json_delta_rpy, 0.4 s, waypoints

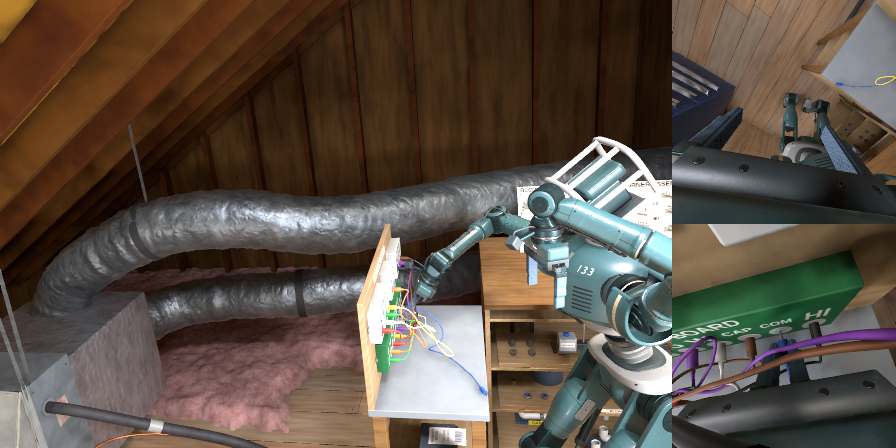R 481 -441 90, 55 -19 -81, -34 -94 0, 13. L 331 250 448, 0 0 -100, 0 -100 0, 110. Base. Camera 886 1316 1038, -10 -94 -32, -98 14 -11

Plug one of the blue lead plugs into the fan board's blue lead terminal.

{"right": {"position": {"x": 10.0, "y": -3.6, "z": -0.6}, "rotation": {"roll": 0.0, "pitch": 0.5, "yaw": 0.2}, "grip": 0.00}, "left": {"position": {"x": 0.2, "y": 0.0, "z": 0.0}}, "base": {"forward": -0.2, "left": 0.1, "turn_left": 0.0}}
